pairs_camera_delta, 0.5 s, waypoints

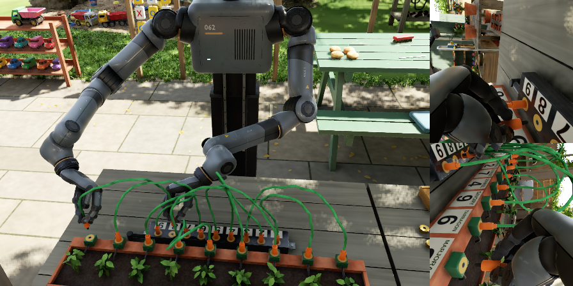R -356 205 996, -4 98 -19, 97 -1 -24, 3, tips 15 38 123, 25 60 125, 6 54 124, -14 43 56. L -122 222 1094, -24 96 -16, 95 20 -25, 4, tips 16 -35 123, 24 -57 125, 6 -55 125, -14 -43 57. Base. Camera 879, -4 -83 -56

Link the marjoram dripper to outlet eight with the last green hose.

R: position x=-1 y=+4 z=-1 rotation rx=+0.5 ry=+0.6 rz=-0.3 grip=-3 thumb thumb_x=+4 thumb_y=+26 thumb_z=-12 index index_x=-1 index_y=-16 index_z=-6 middle middle_x=+0 middle_y=-11 middle_z=-6 ring ring_x=+0 ring_y=+0 ring_z=+0 | L: position x=-1 y=+4 z=-3 rotation rx=-0.3 ry=+0.0 rz=+0.2 grip=-4 thumb thumb_x=+3 thumb_y=-25 thumb_z=-11 index index_x=-1 index_y=+14 index_z=-5 middle middle_x=+0 middle_y=+13 middle_z=-6 ring ring_x=+0 ring_y=+0 ring_z=+0 | base forward=+0 left=+0 turn_left=+0.0
